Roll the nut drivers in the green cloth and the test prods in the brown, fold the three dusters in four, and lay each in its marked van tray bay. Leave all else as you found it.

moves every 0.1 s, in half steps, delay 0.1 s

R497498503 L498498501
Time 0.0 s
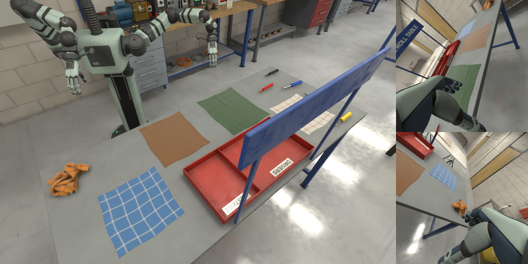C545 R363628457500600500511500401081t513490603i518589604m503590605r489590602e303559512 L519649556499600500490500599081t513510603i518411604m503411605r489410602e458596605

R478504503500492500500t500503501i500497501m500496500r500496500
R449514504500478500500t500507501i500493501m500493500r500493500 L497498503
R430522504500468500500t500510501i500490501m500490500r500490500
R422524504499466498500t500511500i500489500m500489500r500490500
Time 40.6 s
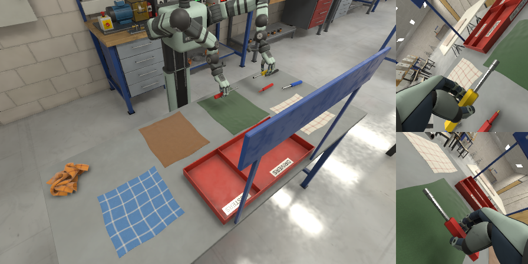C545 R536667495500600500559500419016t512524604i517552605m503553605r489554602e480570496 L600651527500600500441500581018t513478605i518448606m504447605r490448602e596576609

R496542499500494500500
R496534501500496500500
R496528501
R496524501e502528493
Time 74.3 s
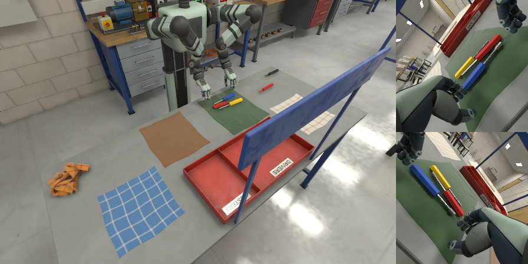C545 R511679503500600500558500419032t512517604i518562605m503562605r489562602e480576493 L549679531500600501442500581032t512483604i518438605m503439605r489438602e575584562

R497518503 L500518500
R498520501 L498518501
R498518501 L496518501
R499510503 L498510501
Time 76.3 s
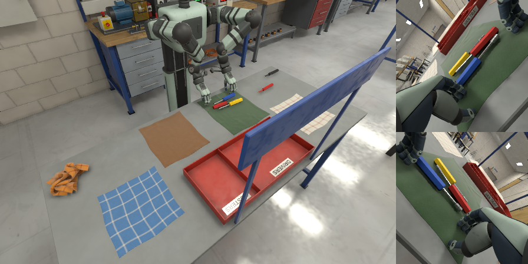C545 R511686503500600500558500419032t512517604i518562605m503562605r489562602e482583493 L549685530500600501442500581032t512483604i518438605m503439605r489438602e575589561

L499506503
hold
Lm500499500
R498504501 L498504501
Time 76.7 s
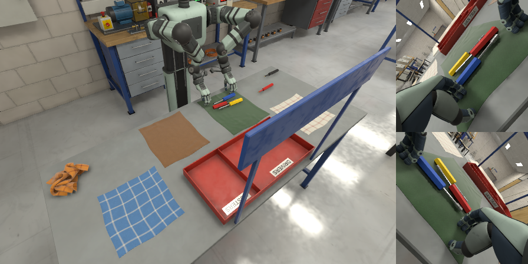C545 R511686503500600500558500419032t512517604i518562605m503562605r489562602e482583492 L549686530500600500442500581032t512483604i518439605m503439605r489438602e575589561

hold
Rt501499501
Rm500500501
Lt501500501m500499501
Rt500503500i500497500m500497500r500496500 Lt501497500i500503500m500503500r500503500
Rt500505500i500495500m500495500r500495500 Lt500495500i500505500m500504500r500505500
R498504501m500495500r500495500 Lm500505500
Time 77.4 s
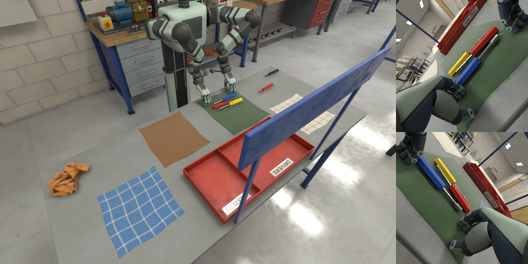C545 R511686503500600500558500419031t512518605i518561605m503561605r489562602e482583492 L549685530500600500442500581031t512483605i517439605m503439605r489438602e575589561

Rt500505500i500495500m500495500r500495500 L499504503t500495500i500505500m500505500r500505500
R498502501t500505500i500495500m500495500r500495500 Lt500496500i500505500m500505500r500505500
Rt501505500i500495500m500495500r500495500 Lt501496500i500505500m500505500r500505500
Rt501505500i500495500m500495500r500495500 Lt501495500i500505500m500505500r500505500
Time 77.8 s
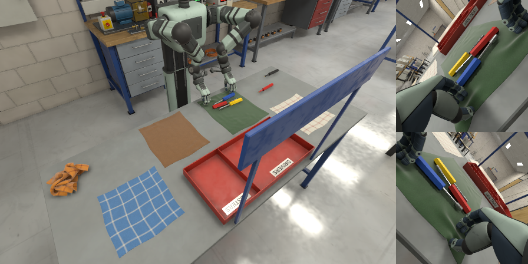C545 R511686503500600500558500419021t512522605i518555605m503555605r489555602e482582492 L549685530500600500442500581022t512479604i517444605m503445605r489445602e575589561

R498504501t500506500i500495500m500494500r500495500 Li500506500m500505500r500505500
Rt500506500i500495500m500494500r500495500 Lt500495500i500506500m500505500r500505500
Rt500506500i500494500m500494500r500495500 Lt500495500i500506500m500505500r500505500
Rt500506500i500494500m500494500r500495500 Lt500495500i500507500m500505500r500505500
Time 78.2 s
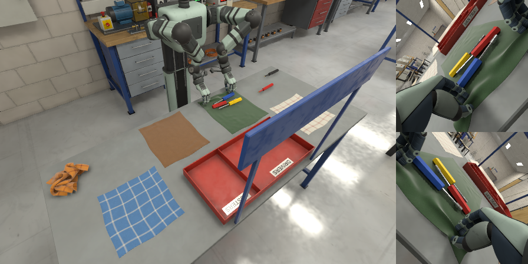C545 R511686503500600500558500419008t512528605i518549606m503548606r489548602e482583492 L549685530500600500442500581010t513474605i517450606m503451605r489451602e575589561

Rt501506500i500494500m500494500r500494500 Lt500495500i500507500m500505500r500505500
Rt501507499i500494499m500494499r500494500 Lt500494500i500503499m500505500r500505500
R498504501t501503499i500493498m500493499r500494500 Lt500493500i500502499m500506500r500505500
Rt501510497m500498499 Lt500497499i500499499m500506499r500505500
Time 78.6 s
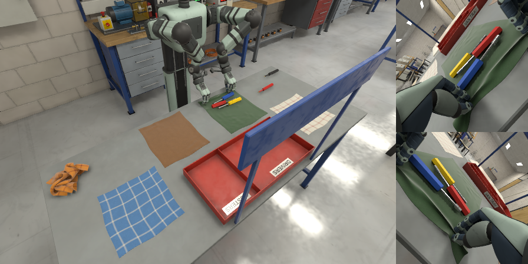C545 R511685503500600500558500419000t512531606i518544606m503543606r489542603e482582492 L549685530500600500442500581003t513471605i518455606m503455606r489457602e575589561

Rt502520492i499489495m501496497 L499504503t500492498i500505499m500503499
Rt504530487i498484493m501494496 Lt502481493i499513495m501505497
Rt504530485i497483492m501493496 Lt503472487i498518491m501507495
Lt503469485i497520490m501508495
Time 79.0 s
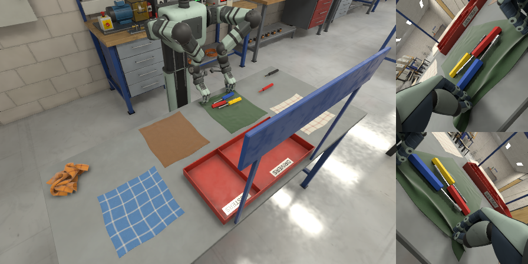C545 R511686503500600500558500419000t512534605i519542606m503541605r489539602e482583492 L549685530500600500442500581000t513468605i518457606m503459606r489461602e575589561

R497504503t504528485i498482491m501491495
L499504503
Lt503471485
R498504501
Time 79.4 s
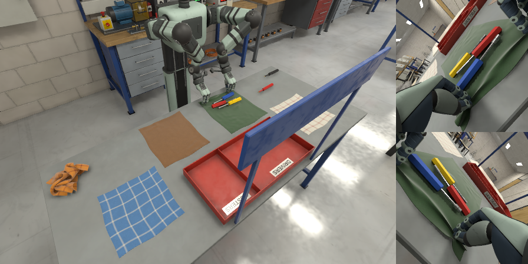C545 R511686503500600500558500419000t512536604i518542605m505542605r489538602e482583492 L549685530500600500442500581000t514467605i519458605m506460605r489462602e575589561

R499506503
hold
R499504503
L498506501
hold
L499504503
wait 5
R498496501 L499496503500498500500
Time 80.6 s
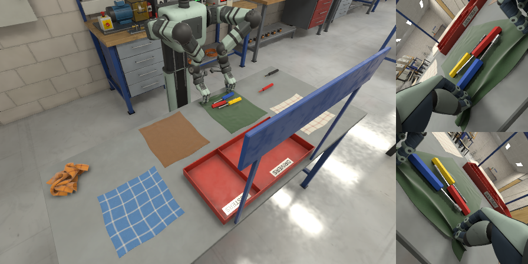C545 R511686503500600500558500419000t512536604i518542605m505542605r489538602e482583493 L549685530500600500442500581000t514467605i519458605m506460605r489462602e575589561

R499488498 L500488500
R501482497 L500482500498500501500
R501478497 L498480501
R503476495 L501478497
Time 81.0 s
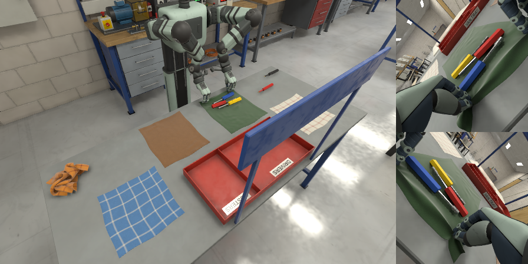C545 R511682502500600500558500419000t512536604i518542605m505542606r489538602e481579492 L550682530499600500441500581000t514467605i519458605m507459605r489462602e575587561

R506478492 L506476492
R508478491 L508478491
R507478489 L507478489
R508482487 L509484489
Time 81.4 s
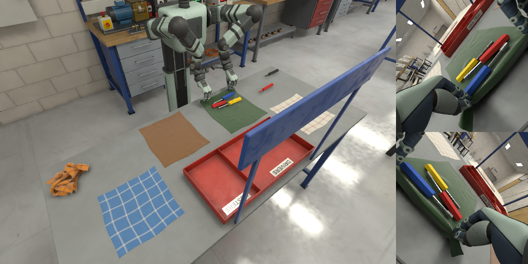C545 R513678500500600500558500419000t512536604i518542605m505542606r489538602e477575492 L551678528500600500441500581000t514467605i519458605m507459605r489462602e577582564

R508488487 L510488486
R508492487 L510490486
R508492487 L508490487
R510490486 L510490486
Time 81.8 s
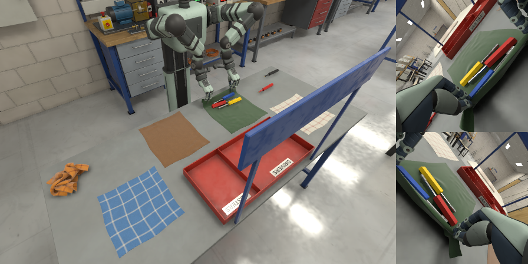C545 R515676497500600500559500419000t512536604i518542605m505542606r489538602e474573491 L554676524499600500441500581000t514467605i519458605m507459605r489462602e578580566

R508490487 L510492486
R504494492 L506494492
L500496500
hold
